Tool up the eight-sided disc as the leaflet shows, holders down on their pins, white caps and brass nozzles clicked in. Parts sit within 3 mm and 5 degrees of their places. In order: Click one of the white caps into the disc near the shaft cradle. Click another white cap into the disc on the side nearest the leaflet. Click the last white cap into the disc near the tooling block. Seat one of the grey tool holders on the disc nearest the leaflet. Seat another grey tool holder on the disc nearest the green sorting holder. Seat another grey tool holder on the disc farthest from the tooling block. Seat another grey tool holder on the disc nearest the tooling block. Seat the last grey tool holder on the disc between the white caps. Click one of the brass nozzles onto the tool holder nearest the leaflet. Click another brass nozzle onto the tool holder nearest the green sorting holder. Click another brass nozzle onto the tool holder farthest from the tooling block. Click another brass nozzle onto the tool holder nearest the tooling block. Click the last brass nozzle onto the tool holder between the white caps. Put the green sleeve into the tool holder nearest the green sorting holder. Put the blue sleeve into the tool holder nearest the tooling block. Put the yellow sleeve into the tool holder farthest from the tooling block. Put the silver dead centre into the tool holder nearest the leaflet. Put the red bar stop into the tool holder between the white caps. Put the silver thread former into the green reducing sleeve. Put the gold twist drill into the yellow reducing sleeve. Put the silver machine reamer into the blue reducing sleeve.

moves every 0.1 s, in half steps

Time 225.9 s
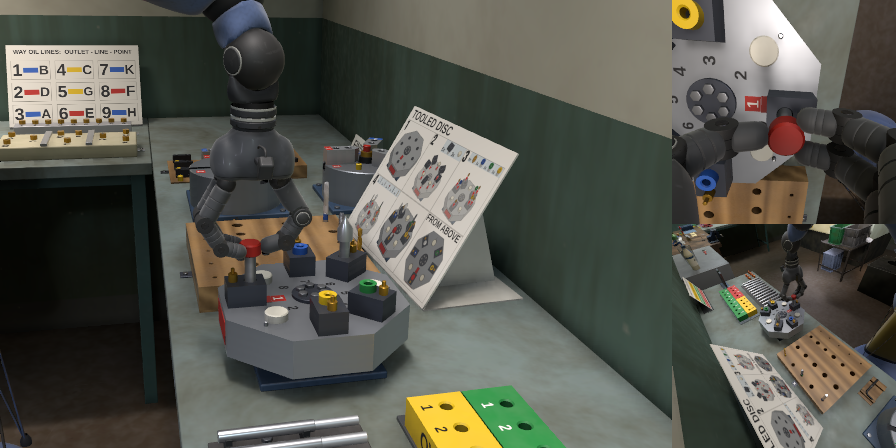C519 R475595493498600500403498475021t500477658i515520660m485520660e378478452

R497474500t500497500i500503500m500503500
R498458507
R509454538
R521462571t500501500i500502500m500502500
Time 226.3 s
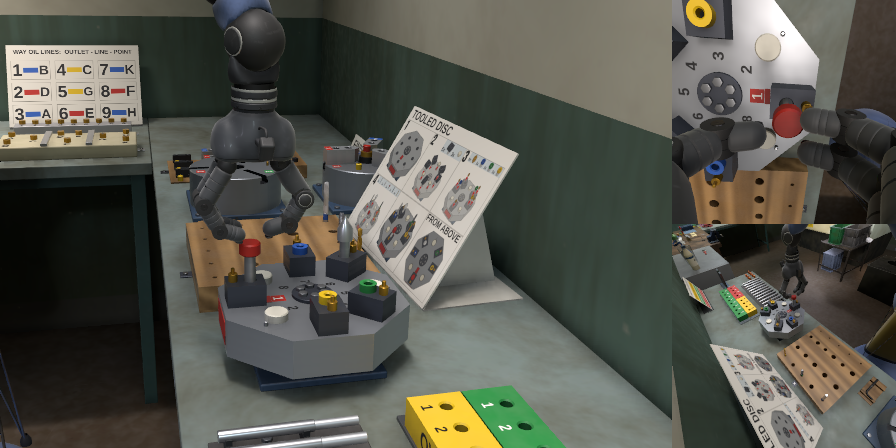C519 R475588496499600500403499475026t500474658i515522660m485523660e378475455

R531476594t500501500m500501500
R534490603
R534498606
R532500604
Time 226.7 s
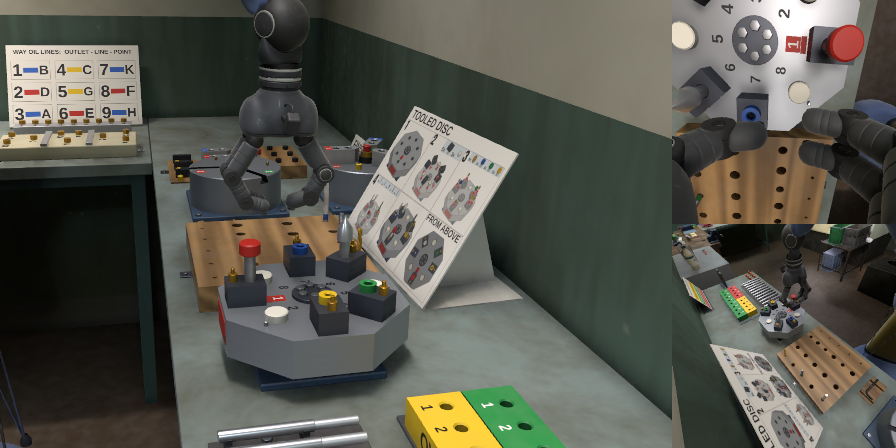C519 R483585517498600499403498475026t500475658i515524660m485524660e392474463

R532502604e574502546
R532506604
R531510606
R531512603
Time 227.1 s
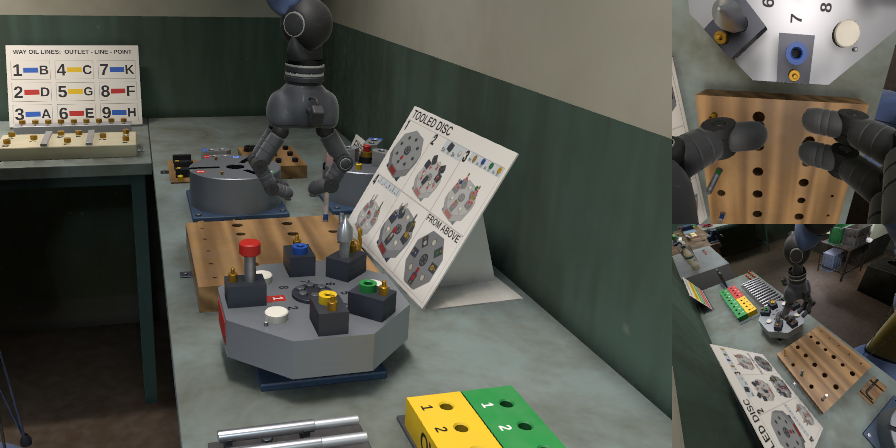C519 R490587540498600499403498475026t500475658i515524660m485524660e407473475

R532514601
R532518601
R531524600
R531528600503500500500
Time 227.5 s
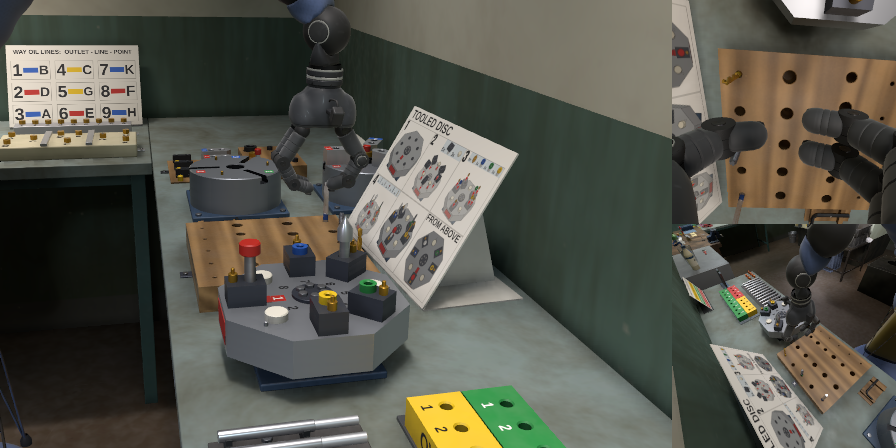C519 R497592562498600499403497475026t500475658i515524660m485524660e421472490

R531536597
R530542593501500499500
R526556586
R523566574
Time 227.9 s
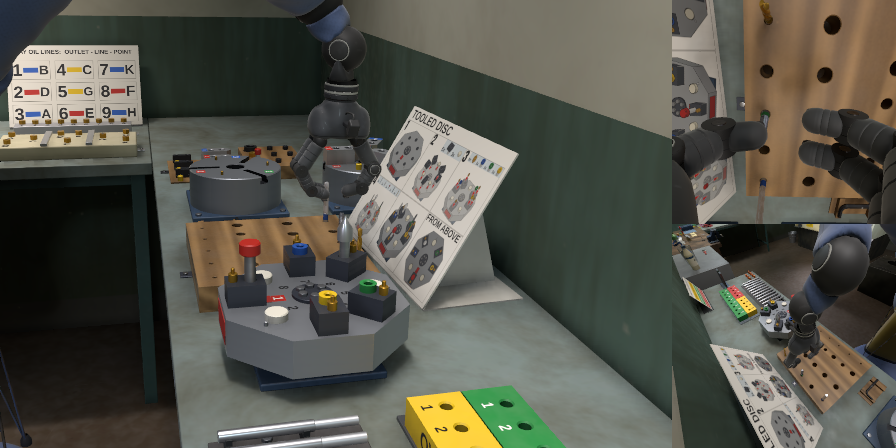C519 R504602583497600498403497475026t500475658i515524660m485524660e435475508

R516570549
R508564526
R501548507
R497528500
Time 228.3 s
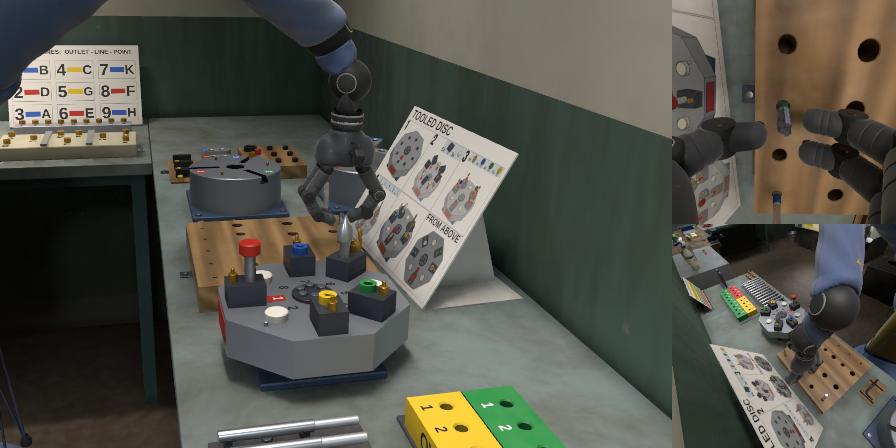C519 R507616590497600499403497475026t500475658i515524660m485524660e443481515

R497510500
hold
hold
hold
Rt500504500i500496500m500495500
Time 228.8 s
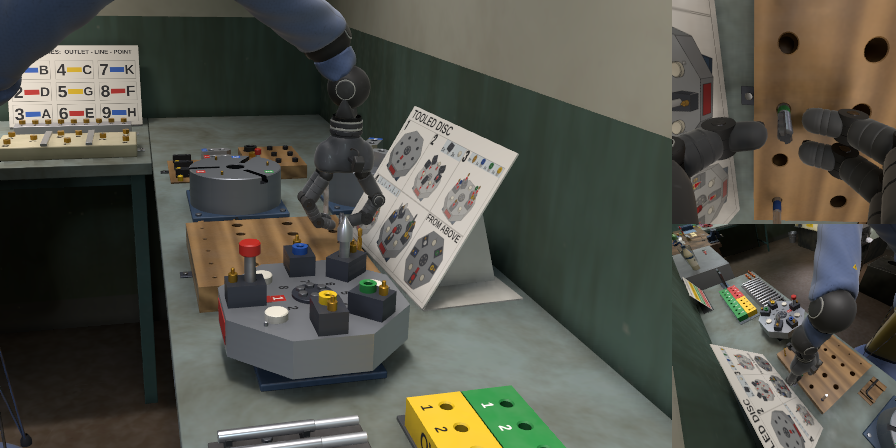C519 R507618590498600499403498475026t500475658i515524660m485524660e443482514

Rt500505500i500495500
Ri500495500m500495500
Rt500503501i500495500m500494500
Rt500503501i500495500m500495500
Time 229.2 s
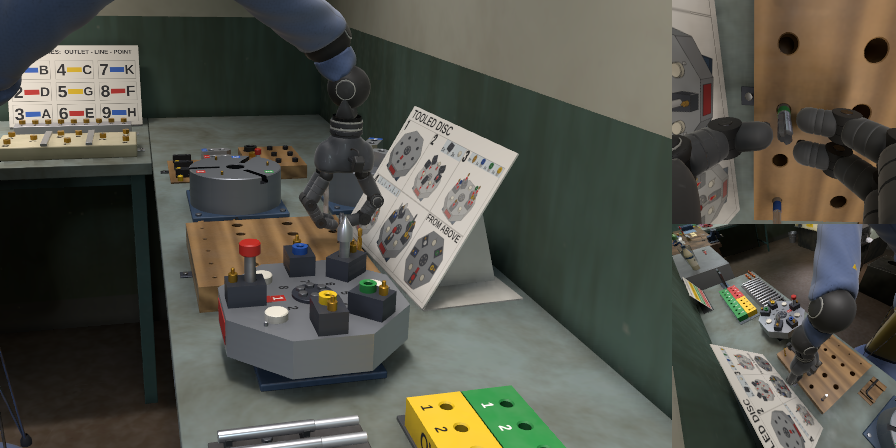C519 R507618590498600499403498475016t500480659i515519660m485518660e443482514

Rt500503500i500495500m500495500
Rt500504500i500495500m500494500
Rt500504500i500495500m500494500
Rt500504500i500495500m500494500
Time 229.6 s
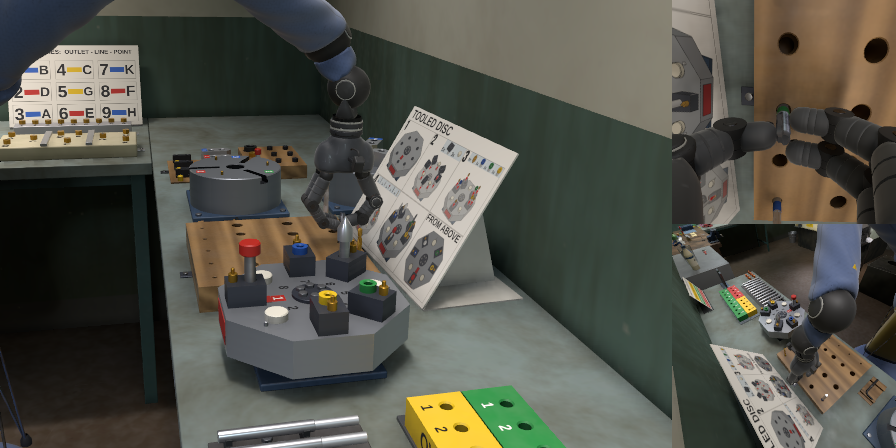C519 R507618590498600499403498475006t500484659i515513660m485512661e443482514

Rt500500499i500499499m500498499
Rt500501498i500498498
Rt500503497i500497497m500498498
R497494500t500505497i500495498m500497498
